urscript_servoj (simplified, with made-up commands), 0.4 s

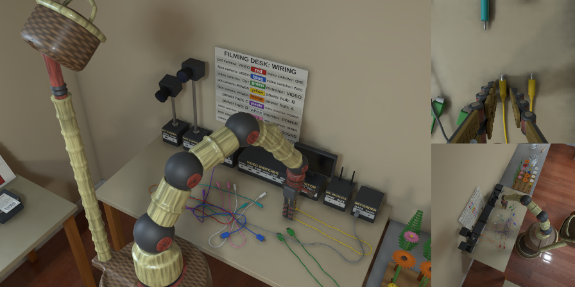R joints 22 33 33 75 0 38 -107, 625 -232 887, 0 0 -100, 100 -9 0, 24. Torso joints 296. Base. Camera -595 -626 2271, 66 41 -63, 52 -85 -1
servoj([0.3758, 0.5777, 0.5809, 1.3119, 0.0076, 0.6689, -1.8639])
rq_move(209)
set_torso([0.296])
set_base([0.000, 0.000, 0.0000])

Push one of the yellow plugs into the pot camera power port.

servoj([0.3758, 0.5855, 0.5852, 1.3090, 0.0081, 0.6572, -1.8644])
rq_move(255)
set_base([0.000, 0.000, -0.0003])
